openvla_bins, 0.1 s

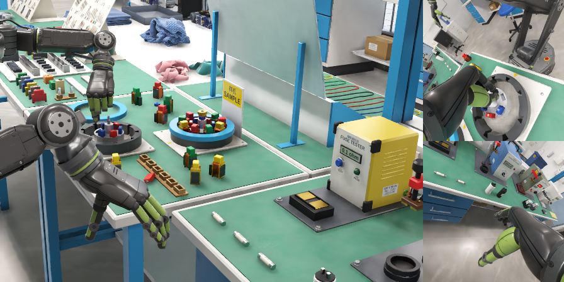R -141 154 1039, -3 92 38, 100 1 4, 96, tips 15 -12 123, 21 106 124, 4 106 125, -13 107 122, -28 104 102. L -338 -69 1843, -2 93 37, 1 -37 93, 0, tips 14 -42 124, 17 -52 126, 7 -43 67, -9 -40 59, -21 -40 54. Base. Camera 733, 3 -92 -38

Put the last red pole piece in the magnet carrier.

128 128 128 128 128 128 255 128 128 128 128 128 128 128 128 128 128 128 128 128 128 128 133 125 120 128 118 128 0 128 137 130 127 119 130 128 128 131 128 129 130 128 128 129 128 128 128
